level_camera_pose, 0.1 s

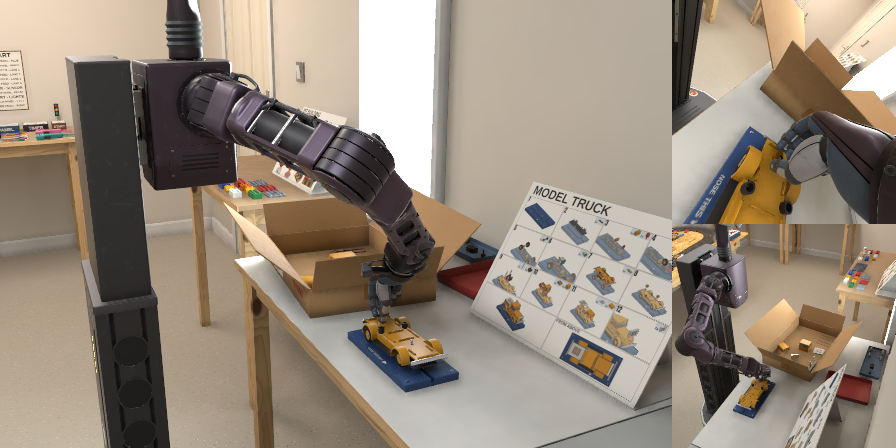R 79 519 1169, -1 100 0, -30 -1 95, 11, tips 14 30 104, 18 57 104, 3 50 104, -9 34 53, -18 33 48. Base. Camera 575, 0 28 96, 100 1 0
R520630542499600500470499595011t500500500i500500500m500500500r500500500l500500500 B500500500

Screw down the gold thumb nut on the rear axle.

R520630542500600499495501600000t505539474i499478492m501481488r500500498l501501499
